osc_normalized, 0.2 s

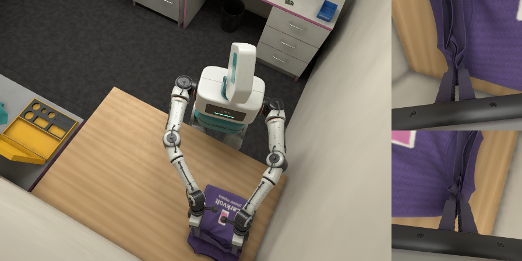R 716 16 876, 46 20 -86, 89 -12 45, 6. L 750 213 877, 46 11 -88, -89 12 -45, 7. Base. Camera 888 -81 2456, -41 -3 -91, -24 97 8

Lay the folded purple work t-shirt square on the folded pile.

[0.019, -0.004, -0.014, -0.002, -0.001, 0.000, 0.65, 0.017, -0.004, -0.016, 0.011, -0.014, 0.000, 0.65, 0.000, 0.000, 0.000]
